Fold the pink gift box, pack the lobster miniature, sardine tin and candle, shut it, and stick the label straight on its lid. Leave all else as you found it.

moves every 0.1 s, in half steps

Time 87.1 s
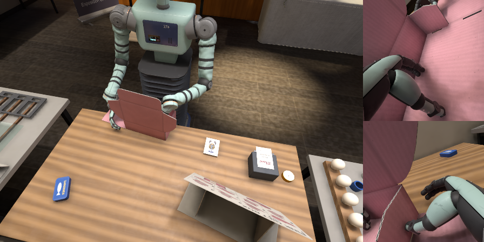C552 R421720414579540454449500414058t512504604i518575605m504575605e402695527 L464725412499600499589501545075t513505604i518418605m503418604e538690470

R530494491498496499500t501516499i500490500m500495499e491498491 Lm501499502
R522494493499494497500t502525497i500484499m500491499e487498486 Lt500498501
R517494493499492497500t502522497i500485499m500490499e485496486
R515494492497492496500t502519496i500486498m500489499 Lt500498501
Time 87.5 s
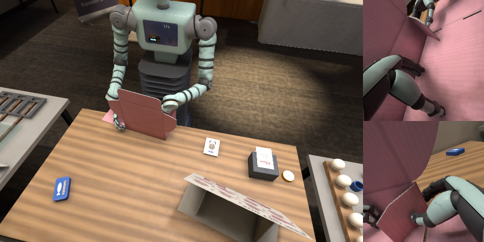C552 R426719413581539456453500412027t513524603i518560605m504567604e400695525 L464725412499600499589502545074t513505604i518418605m503418605e539690471

R511494492497492496500t500490502i500504501m500498501
R511496492500492496500t500483502i500508501m500501501
R511496492500492496500t500483502i500507501m500500501 Lt500498500
R508496493497492496500t500490501i500501500
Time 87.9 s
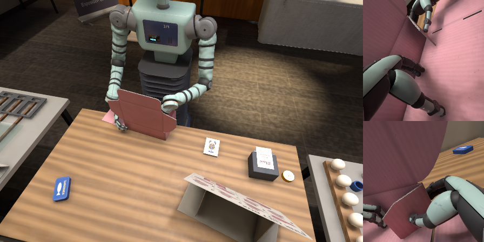C552 R429718411585536461458500409036t513514604i518563605m504564605e397694522 L464724412499600499589502545074t513505605i518418605m503418605e539690471

R507494495497492496500t500500501
R507494495499494497500t501511499i500496499
R505496496499494497500i500496499 Lt501497501m501498501
R505496496498494499500t501511498i500496499m500499499
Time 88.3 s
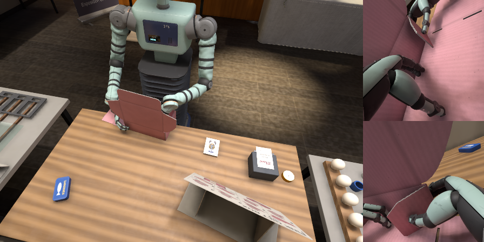C552 R430718410588533465463500407030t513518604i518560605m504562605e395693519 L464725412498600499589502545074t513505604i518418605m503418605e539690471

R505496496500494500500i500497500m500498499
R505496496501496498500t500505499
R504498497
R501498498500498500500t501504500i500499500m500499500 Lt500497500
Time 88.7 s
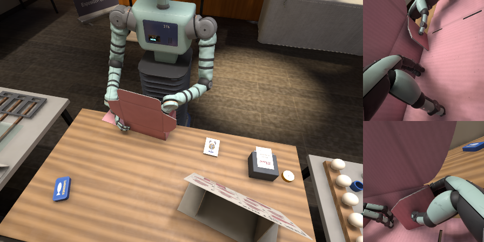C552 R431717410589533468466500406023t513523603i518557605m504560604e395693518 L464724412499600499589502545074t513504605i518418605m504417605e539690471

R492498503i500498500m500498500
R476498512t500496501i500502501m500499501
R460496520t500487501i500509501m500506501
R448494523t500485501i500510501m500507501 L501510503
